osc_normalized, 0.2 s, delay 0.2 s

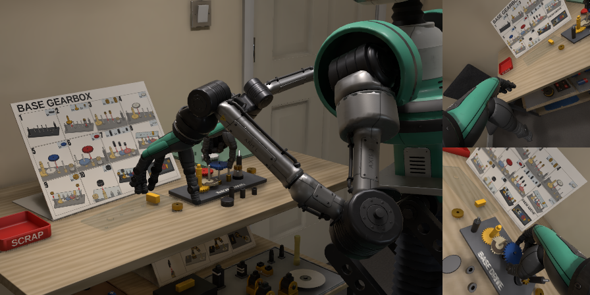R 537 8 75, -1 0 -100, 97 24 -1, 28, tips 15 17 124, 14 76 125, 7 44 69, -10 40 61, -21 40 55. L 315 456 174, 0 0 -100, -100 0 0, 96, tips 15 12 123, 21 -106 124, 4 -106 125, -13 -107 122, -28 -104 102. Base. Camera -413 1284 580, 57 -77 -28, -80 -59 0

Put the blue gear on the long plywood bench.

[-0.169, -0.077, 0.059, 0.002, -0.002, -0.029, 0.72, 0.000, 0.000, 0.000, 0.000, 0.000, 0.000, 0.000, 0.000, -0.010, 0.000, 0.000, 0.000, -0.002, 0.007, -0.008, 0.000, 0.000, 0.000, 0.000, 0.000, 0.000, -1.00, 0.000, 0.000, 0.000, 0.000, 0.000, 0.000, 0.000, 0.000, 0.000, 0.000, 0.000, 0.000, 0.000, 0.000, 0.000, 0.000, 0.000, 0.000]
